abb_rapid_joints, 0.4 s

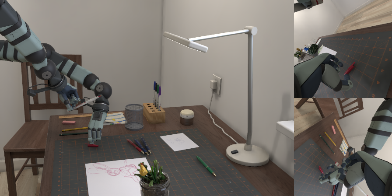R joints 145 17 25 127 5 10 -76, 466 -84 156, 36 -18 -91, 33 94 -6, 0, tips 15 31 89, 16 44 91, 5 38 53, -9 36 47. L joints 93 -12 25 40 -22 -56 -78, 534 -85 23, -2 2 -100, 35 94 1, 16, tips 14 -19 90, 14 -60 91, 5 -36 62, -9 -33 55. Torso joints 656. Camera 463 -1209 563, 23 92 -31, 97 -24 1
T_ROB_R: MoveAbsJ [145.0,17.0,25.1,126.9,4.8,9.8,-76.1], vmax, fine, tool0;
T_ROB_R: g_MoveTo 0.0;
T_ROB_R: Set_thumb [15.4,30.6,89.4];
T_ROB_R: Set_index [15.9,44.2,90.7];
T_ROB_R: Set_middle [5.5,37.8,52.9];
T_ROB_R: Set_ring [-8.6,36.5,46.7];
T_ROB_L: MoveAbsJ [93.3,-11.9,24.8,40.4,-21.7,-56.2,-77.7], vmax, fine, tool0;
T_ROB_L: g_MoveTo 16.4;
T_ROB_L: Set_thumb [13.7,-19.2,90.4];
T_ROB_L: Set_index [14.0,-59.8,91.4];
T_ROB_L: Set_middle [5.1,-36.4,62.2];
T_ROB_L: Set_ring [-8.7,-33.3,55.4];
Set_torso [656.0];

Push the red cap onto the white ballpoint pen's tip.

T_ROB_R: Set_thumb [17.2,41.8,83.4];
T_ROB_R: Set_index [17.9,32.5,82.9];
T_ROB_R: Set_ring [-8.6,36.5,46.6];
T_ROB_L: MoveAbsJ [93.5,-11.9,23.9,42.9,-22.1,-53.8,-77.9], vmax, fine, tool0;
T_ROB_L: g_MoveTo 16.5;
T_ROB_L: Set_thumb [13.5,-19.4,90.4];
T_ROB_L: Set_index [13.8,-59.3,91.4];
T_ROB_L: Set_middle [5.3,-36.3,62.6];
T_ROB_L: Set_ring [-8.8,-33.3,55.5];
